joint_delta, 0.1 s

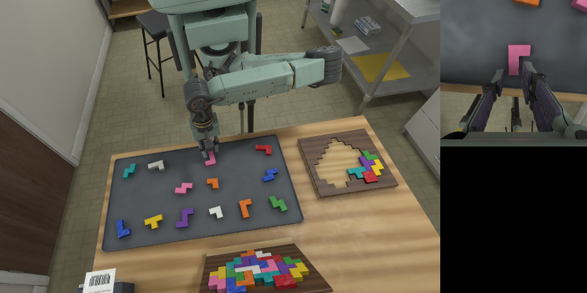R joints -56 107 68 138 62 91 -90, 501 -92 46, 0 0 -100, 7 -100 0, 28. Torso joints 589. Base. Camera 942 -56 704, -56 0 -83, 14 98 -10

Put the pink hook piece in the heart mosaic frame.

R501494520510519489498500 B500500500
